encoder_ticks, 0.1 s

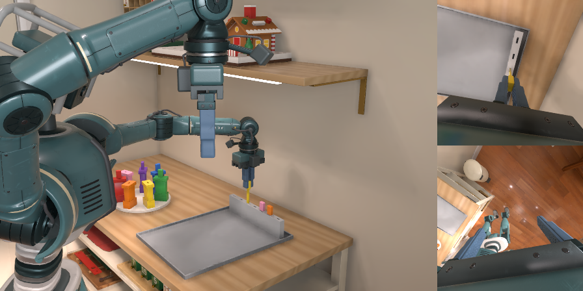R joints -16 145 44 78 -39 110 -153, 388 -283 540, 0 0 -100, 0 -100 0, 110. L joints 84 62 -87 57 -91 87 119, 511 538 141, 0 0 -100, 83 56 0, 11. Torso joints 468. Base. Camera 402 -987 737, 0 96 -28, 100 -1 -1
1863,3693,2546,2932,1600,3303,308,110,3004,2749,1060,2692,1011,3033,3404,11,468,0,0,2048

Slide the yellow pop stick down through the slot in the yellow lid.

1865,3693,2546,2933,1601,3303,310,110,3046,2833,1075,2795,1006,3090,3417,0,468,0,0,2048
